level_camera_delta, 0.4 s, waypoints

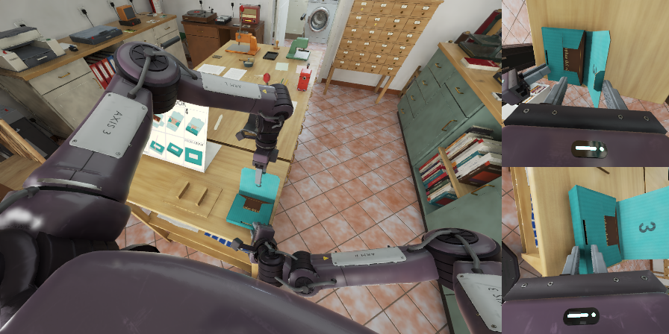R 13 638 221, -18 69 70, 28 -64 71, 20. L 36 530 382, -8 97 -24, 32 25 91, 62. Base. Head 20 52. Camera 668, 0 79 62, 100 0 0

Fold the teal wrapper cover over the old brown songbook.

R500501500498500501499 L475490435507500497499 B500500500 E499500
